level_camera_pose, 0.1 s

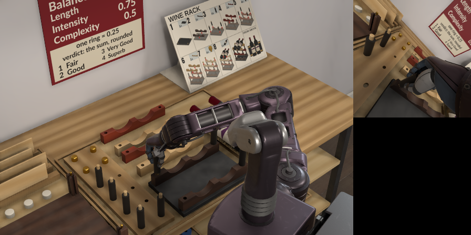R -65 1098 1223, 2 100 1, -63 0 77, 14, tips 13 25 105, 20 51 105, 6 53 106, -9 36 47, -18 35 43. Base. Camera 1209, 0 61 79, 100 1 0
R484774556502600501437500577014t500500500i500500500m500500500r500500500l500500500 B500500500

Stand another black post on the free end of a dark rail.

R484775556502600501437500577000t500511497i499495498m500494498
